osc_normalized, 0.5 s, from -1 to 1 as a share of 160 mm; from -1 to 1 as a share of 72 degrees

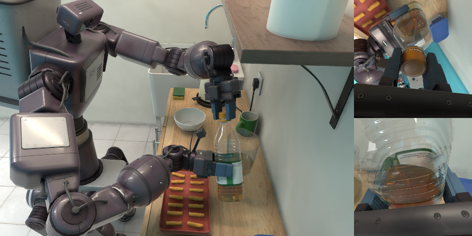R 680 -282 169, 100 -7 -3, -5 -91 41, 76. L 660 -218 315, 15 -41 -90, 76 -53 37, 36. Camera 566 -884 761, -6 82 -57, 100 8 0

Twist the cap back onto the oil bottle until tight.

[0.000, 0.000, 0.000, 0.000, 0.000, 0.000, -0.41, 0.000, 0.000, 0.000, 0.123, -0.335, -0.729, 0.37]
